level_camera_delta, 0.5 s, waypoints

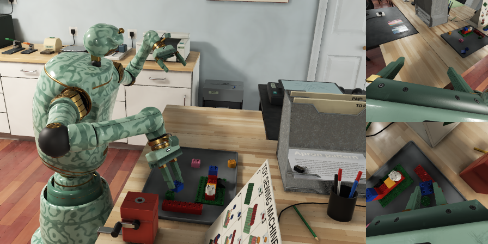R -11 627 985, 38 87 -30, -62 0 -79, 30. L -29 458 1784, 61 56 -57, -73 11 -67, 110. Base. Camera 720, 1 39 92, 100 -2 0

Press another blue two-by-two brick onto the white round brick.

R585499531500456499470 L500500500500500500500 B500500500
